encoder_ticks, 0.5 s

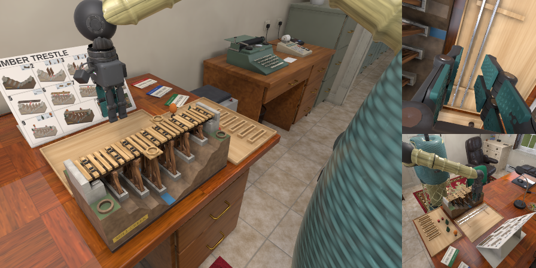R joints 116 3 62 90 -61 -67 -26, 700 190 193, 0 1 -100, 98 18 0, 28. Torso joints 588. Base. Camera 111 330 525, 64 -50 -58, -59 -81 4
3370,2083,2753,3069,1353,1288,1748,28,588,0,0,2048

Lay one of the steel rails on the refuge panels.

3288,2074,2697,3023,1294,1342,1724,13,587,0,0,2048
